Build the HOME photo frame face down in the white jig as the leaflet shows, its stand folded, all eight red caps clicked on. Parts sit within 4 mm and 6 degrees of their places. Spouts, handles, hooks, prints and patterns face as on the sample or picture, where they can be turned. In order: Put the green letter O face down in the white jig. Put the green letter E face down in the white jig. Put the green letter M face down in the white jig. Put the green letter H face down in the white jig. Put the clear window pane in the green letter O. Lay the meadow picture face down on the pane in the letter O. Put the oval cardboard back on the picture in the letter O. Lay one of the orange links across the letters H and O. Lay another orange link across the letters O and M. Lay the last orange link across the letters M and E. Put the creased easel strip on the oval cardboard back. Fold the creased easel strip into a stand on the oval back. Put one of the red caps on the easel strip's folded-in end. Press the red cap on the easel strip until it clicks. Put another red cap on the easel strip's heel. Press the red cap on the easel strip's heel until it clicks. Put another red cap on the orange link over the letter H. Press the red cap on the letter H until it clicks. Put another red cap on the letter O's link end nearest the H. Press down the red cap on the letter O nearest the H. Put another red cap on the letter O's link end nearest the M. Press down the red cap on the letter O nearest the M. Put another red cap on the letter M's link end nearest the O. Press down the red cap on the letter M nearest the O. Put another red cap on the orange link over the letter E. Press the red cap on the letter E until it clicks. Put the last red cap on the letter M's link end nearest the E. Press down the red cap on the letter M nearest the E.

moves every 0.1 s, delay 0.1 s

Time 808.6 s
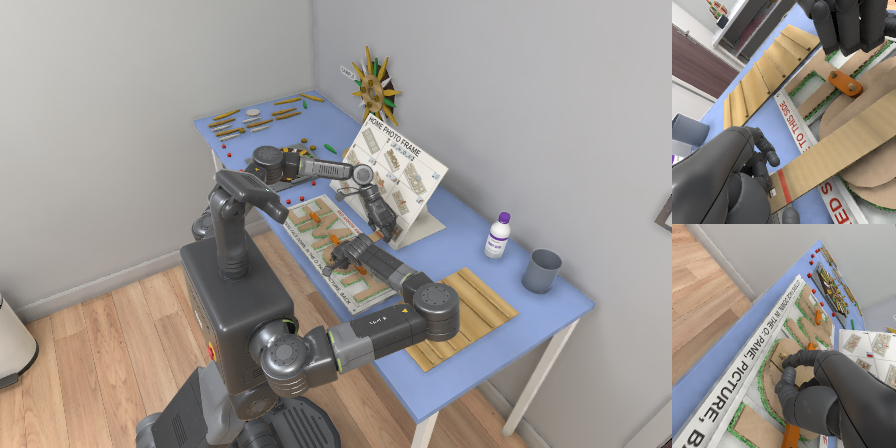C541 R506756489521597514449498586000t533578594i529610622m505540564r490538559l478538555e549692397 L534756526512599507449500586030t516484607i516422608m506456574r490460566l478461559e443696545

Lt500498499i500503500
Lt501496499i501505500
Li501505500
Lt501495500i501505500
Li500505500
Lt500497500i500505500
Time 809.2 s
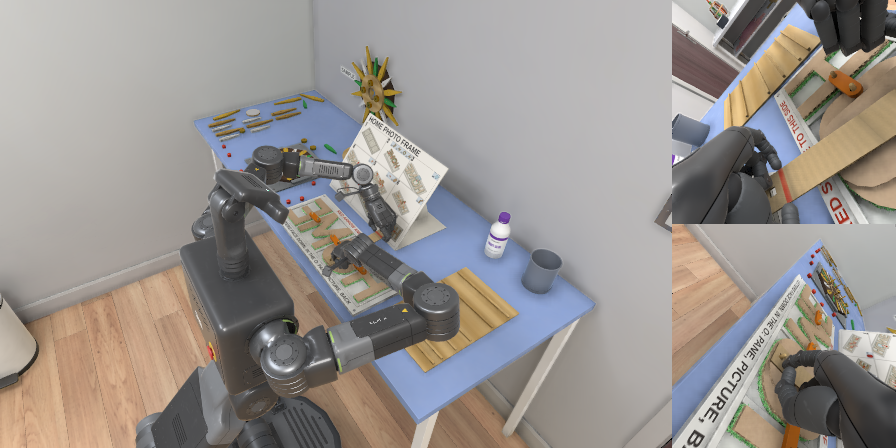C541 R506756489521597514449498586000t533578594i529610622m505540564r490538559l478538555e549692397 L534756526512599507449500586023t517480606i517428608m506456574r490460566l478461559e443696545

Ri501497501 Lt500502500i500501500
Lt500499499i501503498m500500499r500500499l501500499
Lm500500498r500500498l501500498
Lt500496499i501505499m500500497r500500497
Lt500496499l500500498
Lt500495499i501506499m500500498r500499498l500499498
Ri501496500 Li501507498m500500498r500499498
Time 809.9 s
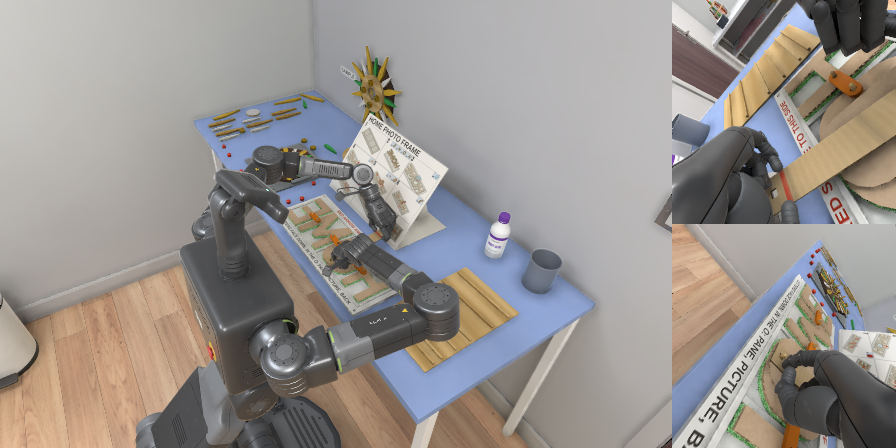C541 R506756489521597514449498586000t533578594i529610622m505540564r490538559l478538555e549692397 L534756526512599507449500586020t517478607i517431608m506456571r490460563l479461557e443696545

Lt500494498i501508497m500500498r500499498l500499498
hold
Ri501497501 Lt500493497i501509496m500500498r500499498
Ri501498501
Lt500491497i501510496m500500498l500500499
Ri501497502
L500500499499500501500t501490496i502511495m500500498r500500499l500500499
Ri500495502 L500502498498500504500
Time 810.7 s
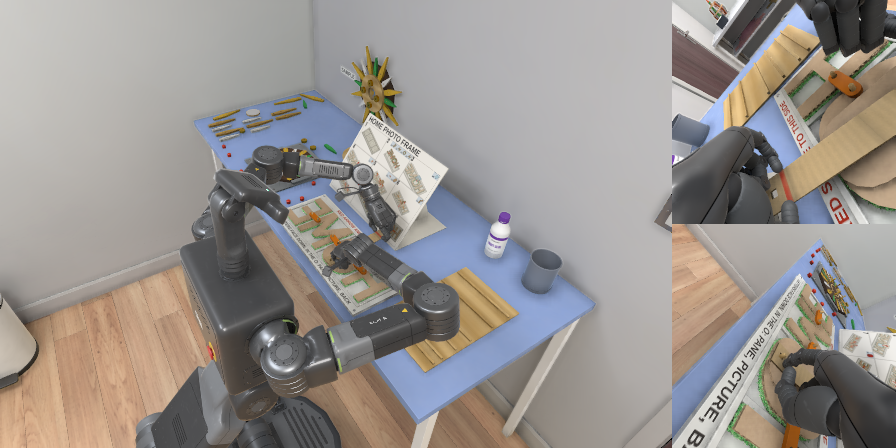C541 R506756489521597514449499586000t533578594i529611621m505540564r490538559l478538555e549692397 L534756526512599507449500586020t517478607i517431608m506456567r490458560l478459554e443696545

L501505498496500507500t501489496i502513495r499499498l500499499
L500507497494501510500
L499508496493501511500t501487495i502514494m500499499l500500499
L497508495493500512500
L494508494493500512500t501486495i503515493m500499498r500500499l501500499
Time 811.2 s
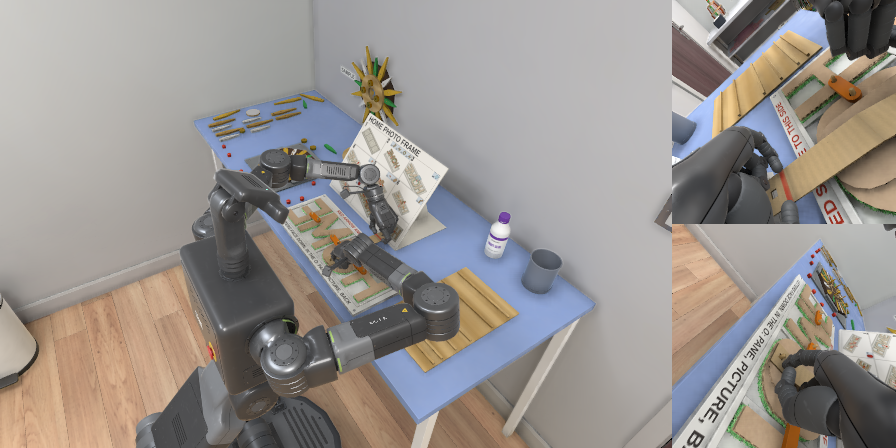C541 R506756489521597514449498586000t533578594i529610621m505540564r490538559l478538555e549692397 L534758526499600499450500587020t517478607i517431608m506456565r490457558l478459553e450699542

L490505493493500513500
L487501492493500511500
L485496491495500508500
L485492490497500505500e493493503
L485489490498500503500
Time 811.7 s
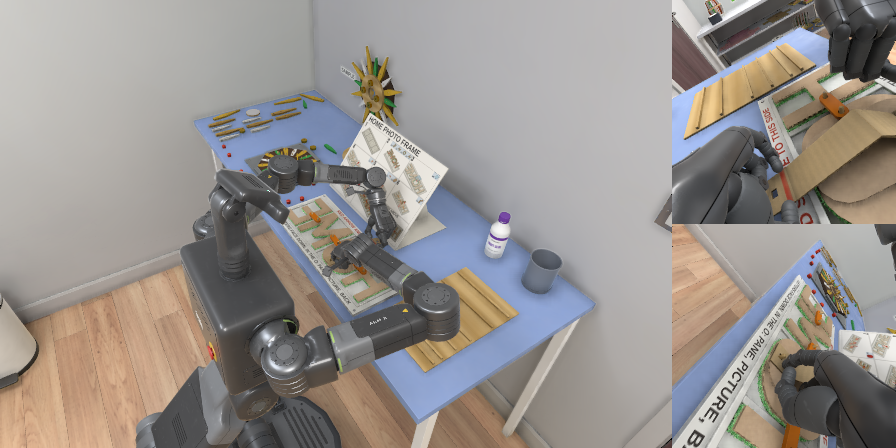C541 R506756489521597514449498586000t533578594i529610621m505540564r490538559l478538555e549692397 L528761522480597488450501587020t517478607i517431608m506455563r490458557l479459552e454702540

L486489490499500503500
Ri500497502 L485491490498500503500r500499499l500499499
L486492491
L487494491499500501500
Ri500496501 L489496492500500500500
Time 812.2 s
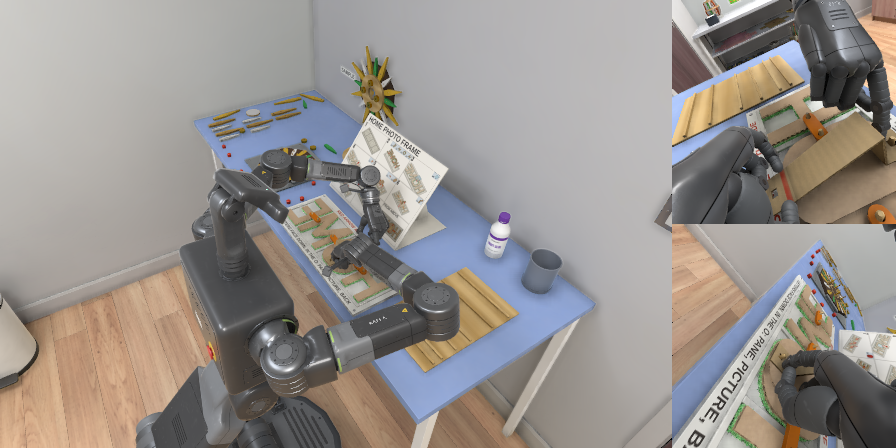C541 R506756489521597514449498586000t533578594i529610622m505540564r490538559l478538555e549692397 L521756518475596485450501587020t517478607i518431608m506455563r490457556l478458551e448698543

Ri500495501 L490497493501500499500
Ri500496501 L492498495501500498500
Ri500497501
hold
L500499498
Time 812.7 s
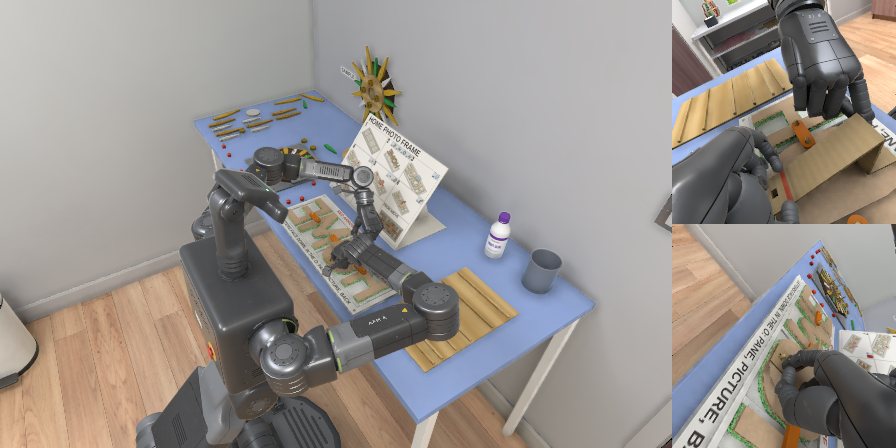C541 R506756489521597514449498586000t533578594i529609622m505540564r490538559l478538555e549692397 L517755515477596486450501587020t517478607i518431608m506455563r490457556l478458551e443697545

hold
Ri500497501
L500501499
Ri500498500 L500502499500500501500
L499504499501499499500
L499505499502499495500
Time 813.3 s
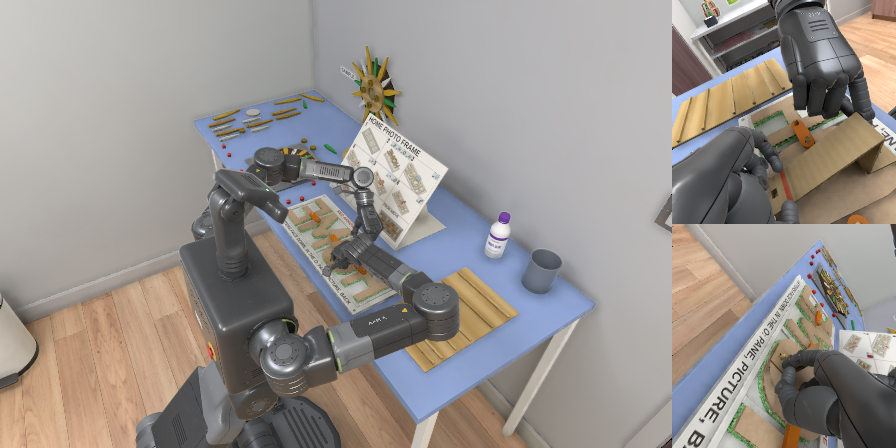C541 R506756489521597514449498586000t533578594i529610621m505540564r490538559l478538555e549692397 L517756515476596486450500587020t517478607i518431608m506455563r490457556l478458551e444698544

Ri500497501 L498506498505500491500
L498507498507500488500e484496505
Ri500496502 L498507498508500486500e479497506
L498506498508500486500e481498505
L498503498506500491500e485502504
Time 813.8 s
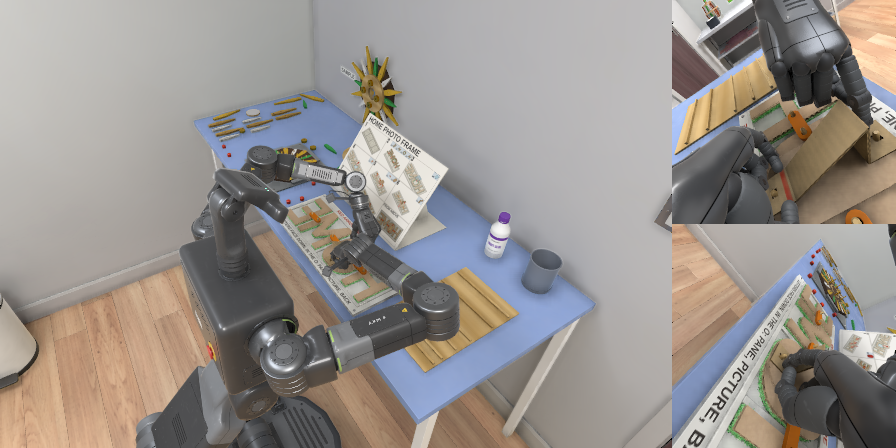C541 R506756489521597514449499586000t533578594i529610621m505540564r490538559l478538555e549692397 L517760515491599494449501586020t517478607i518431608m506455563r490457556l478458551e437697547

hold
Ri500497501
hold
L500500499
hold
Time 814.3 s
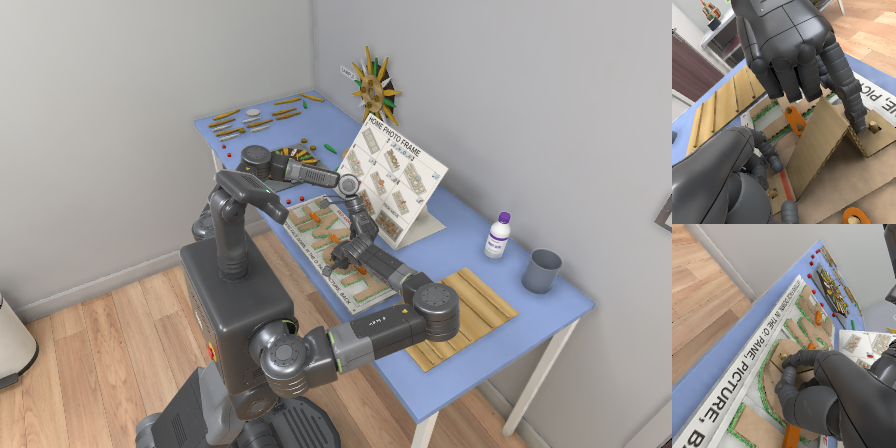C541 R506756489521597514449498586000t533578594i529610621m505540564r490538559l478538555e549692397 L517761515499600499450500586020t517478607i518431608m506455563r490457556l478458551e433698548

Lt501492497i501509496
Lt500499500i500501500
Lt500501500i500499500
Lt500502500i500498500
Lt500503500i500497500
L500499499t500504500i500497500
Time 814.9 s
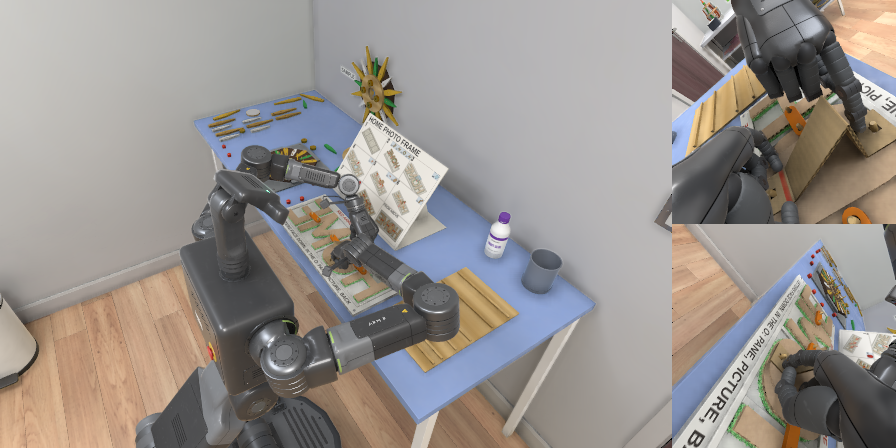C541 R506756489521597514449498586000t533578594i529610621m505540564r490538559l478538555e549692397 L517761515499600499450500586022t516479607i517430608m506455563r490457556l478458551e433698547

Lt499508502i499491500m500501504r500501502l500501501
Li498491500m500502507r500502506l501502505
Lt497506501m500502507r500501504l500501503
Lt498504501i499499500m500500506r500503504l501502505
Li500502500r500502504l500500503
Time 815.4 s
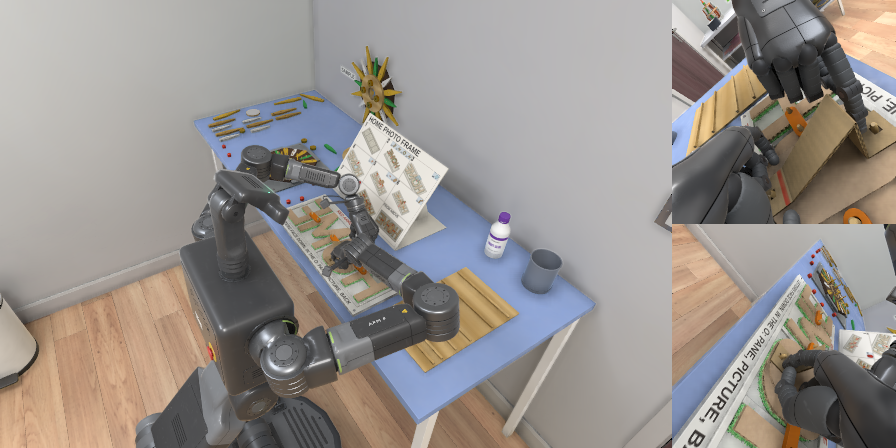C541 R506756489521597514449499586000t533578594i529610621m505540564r490538559l478538555e549692397 L517761515499600499450500586033t515487608i516420608m506457570r490458561l478459555e434698547

Ri501497501 Lt500502501m500499503r500501505
L500498499l500500502
L499493499t501501501m500500501
L500487500
L502479500t501498499
